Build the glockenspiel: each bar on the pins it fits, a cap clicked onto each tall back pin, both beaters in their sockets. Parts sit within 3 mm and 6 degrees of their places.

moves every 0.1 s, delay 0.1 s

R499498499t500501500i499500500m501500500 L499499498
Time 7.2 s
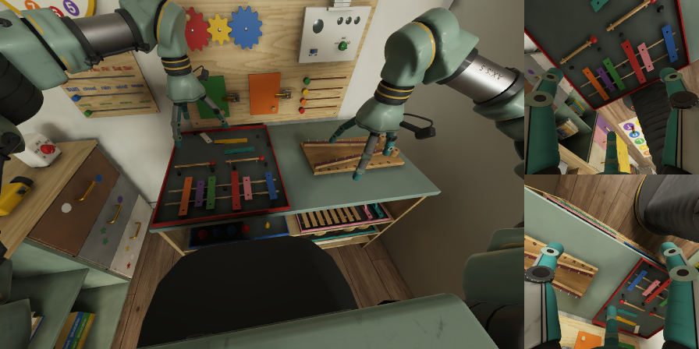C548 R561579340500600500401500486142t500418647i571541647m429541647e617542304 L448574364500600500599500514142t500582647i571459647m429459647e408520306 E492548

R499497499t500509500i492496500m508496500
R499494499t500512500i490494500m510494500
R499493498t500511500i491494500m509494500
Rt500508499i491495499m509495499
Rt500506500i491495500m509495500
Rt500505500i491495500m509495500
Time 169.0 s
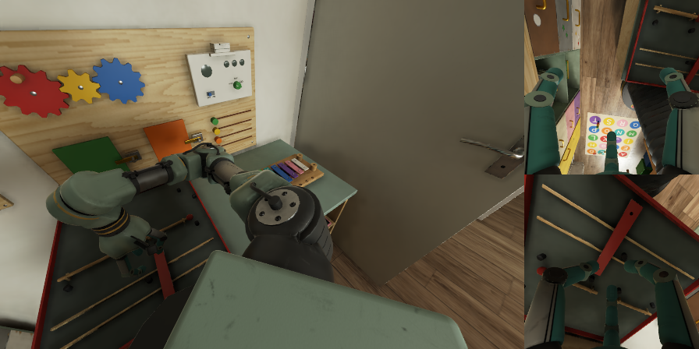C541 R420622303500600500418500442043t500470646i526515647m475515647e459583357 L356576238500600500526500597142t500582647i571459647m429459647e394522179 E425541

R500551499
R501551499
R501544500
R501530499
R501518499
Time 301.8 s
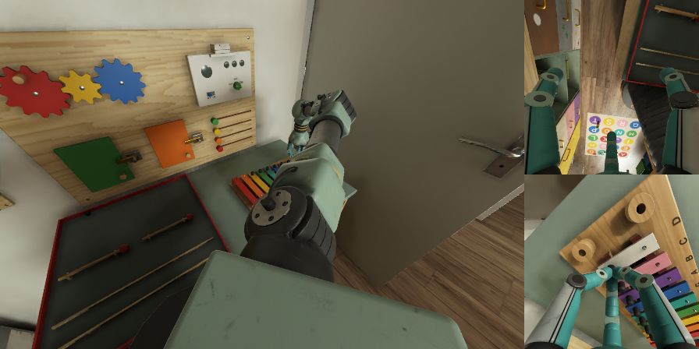C541 R539630433500600501450501414000t500493647i506505648m493505647e545547368 L356576239500600500526500597142t500582647i571459647m429459647e394522180 E425541

R500487499t500513493i483489488m517489489
R500486499t500514493i482488488m518489488
Rt500513492i480488486m519488487
R500493497t500513493i482489487m518489488
Rt500514492i481488486m519489487
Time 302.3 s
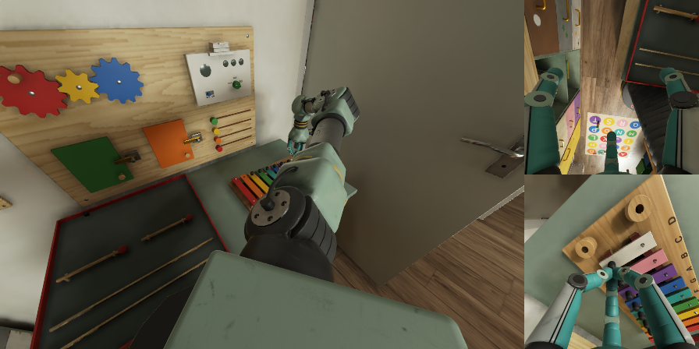C541 R539627433500600500450500413000t500495646i505504647m494504647e546545366 L356575238500600500526500597142t500582647i571459647m429459647e394522179 E425541

Rt500515491i480488485m520488486
Ri479487484m521488485
R500495496t500516490i478486483m521487484
R499488491t500517489i477486482m522487483
R496486480t500511494i484491489m515491490
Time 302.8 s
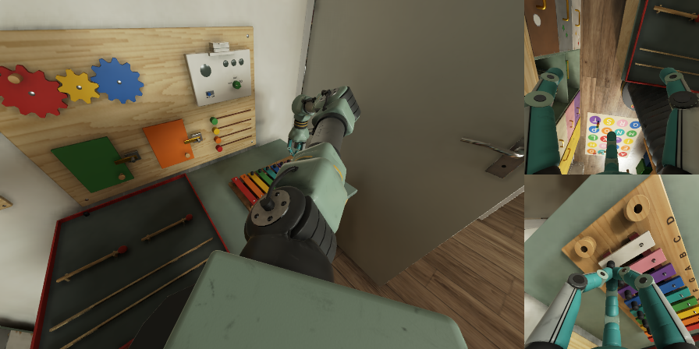C541 R539626431500600500450500413000t500495646i505504647m494504647e547544365 L356576238500600500526500597142t500582647i571459647m429459647e393522178 E425541

R493488464t500504498i493496496m507496496
R490494451t500501498i496497497m504498497
R489497443t500502498i495498497m504498497
R489498445t500502498
R490498452i495498497
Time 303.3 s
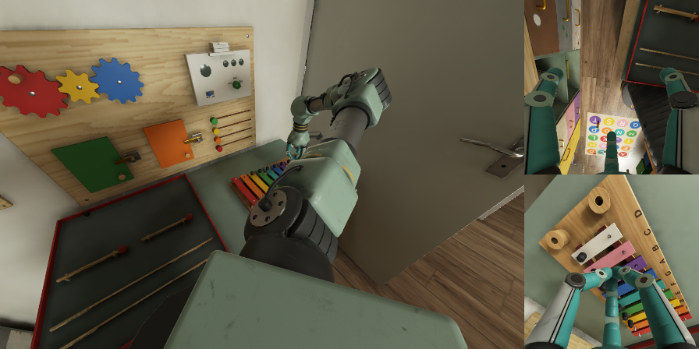C541 R535623414501600501450501413000t500493646i506504647m493504647e558531356 L356575238500600500526500597142t500582647i571459647m429459647e393522179 E425541

R492499465
hold
Rm505498498
hold
Rt500503499
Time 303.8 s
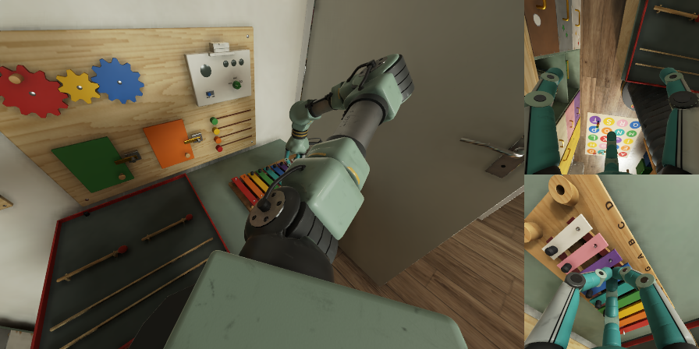C541 R533623406500600500450500413000t500493646i506504647m493504647e561527352 L356576238500600500526500597142t500582647i571459647m429459647e393522179 E425541

hold
B500500501
B500500506
B501501516
R500498498 B502501528
B503502540
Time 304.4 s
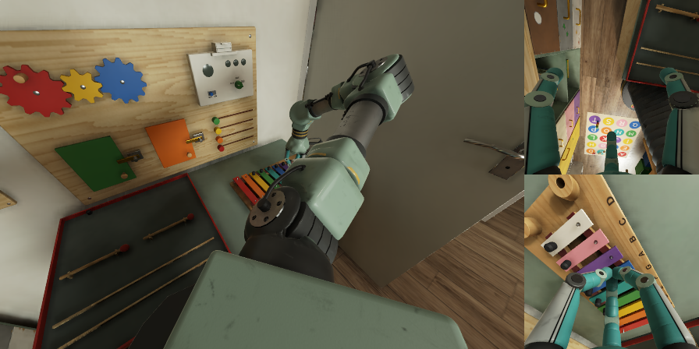C541 R533623406500600500450500413000t500493646i506505647m493504647e559527353 L356575238500600500526500597142t500582647i571459647m429459647e393522177 E425541

B504502551
B505502561
B505502569
B505503575
B506504580
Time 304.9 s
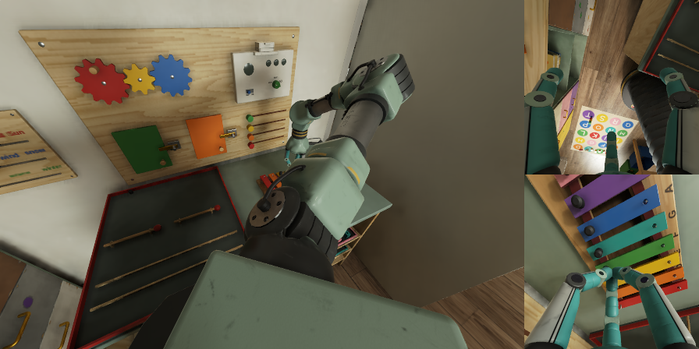C541 R533623405500600500450500413000t500493646i506505647m493504647e557527353 L356576238500600500526500597142t500582647i571459647m429459647e395522175 E425541

B506504583
B506504585
B506504584
B506503582
B506503577
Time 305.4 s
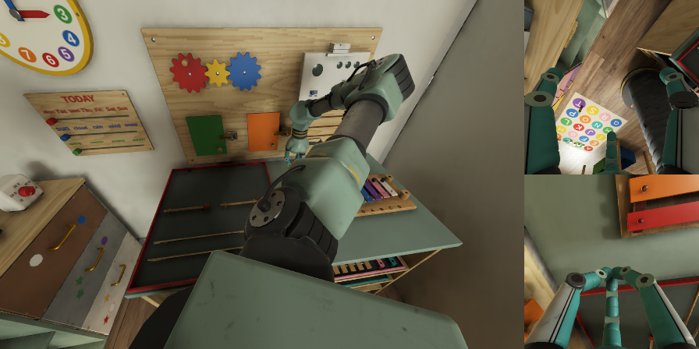C541 R533623405500600500450500413000t500493646i506505647m493504647e557527354 L356576238500600500526500597142t500582647i571459647m429459647e395522175 E425541

B505503571
B505503564
R501498499 B504502555
B503502545
B502501533
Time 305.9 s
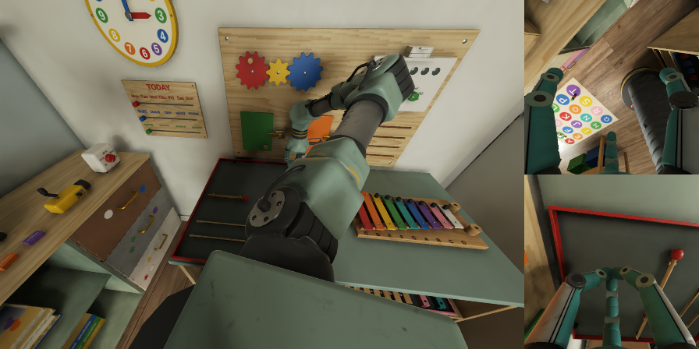C541 R533623406501600500450500413000t500493646i506505647m493504647e559527353 L356576238500600500526500597142t500582647i571459647m429459647e394522177 E425541

B501501521
B501500509
hold
hold
hold
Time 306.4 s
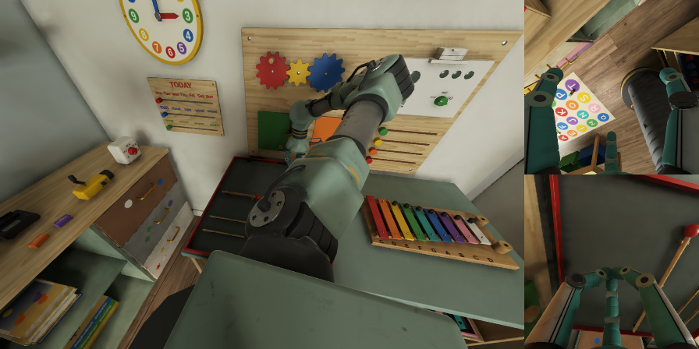C541 R533623406500600500450500413000t500493646i506505647m493504647e561527352 L356575238500600500526500597142t500582647i571459647m429459647e393522179 E425541

Rt500504498
hold
hold
hold
R489498505503504501500t500503499
R475498511505509501500t500499499i499500498m501500498
